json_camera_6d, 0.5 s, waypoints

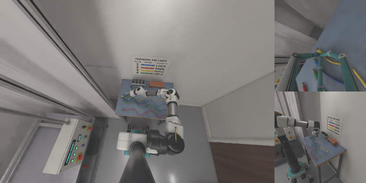R -175 61 1223, -74 24 64, 67 38 63, 0, tips 0 -7 196, 4 2 196, -5 2 196. Base. Camera 1148, 0 -45 -90
{"arm": {"position": [-0.175, 0.061, 1.223], "rotation": [0.092, -0.893, 0.440, 0.672, 0.381, 0.635], "gripper": 0.000, "thumb": [0.000, -0.007, 0.196], "index": [0.004, 0.002, 0.196], "middle": [-0.005, 0.002, 0.196]}, "base": [0.000, 0.000, 0.000]}

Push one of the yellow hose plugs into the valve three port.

{"arm": {"position": [-0.180, 0.065, 1.233], "rotation": [0.093, -0.890, 0.446, 0.666, 0.389, 0.636], "gripper": 0.015, "thumb": [0.000, -0.014, 0.199], "index": [0.012, 0.007, 0.200], "middle": [-0.012, 0.007, 0.199]}, "base": [0.001, 0.000, -0.001]}
